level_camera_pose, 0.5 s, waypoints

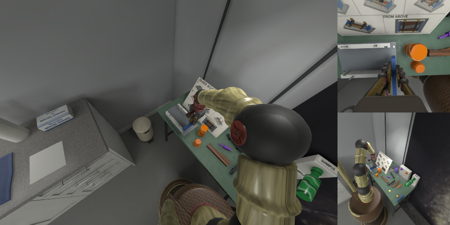R 181 739 401, 0 100 -2, 61 -1 -79, 11. Base. Camera 877, 0 83 55, 100 0 0
R545685350500600498561499421011 B500500500

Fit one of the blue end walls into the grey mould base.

R546697361499600499560500420000 B500500501
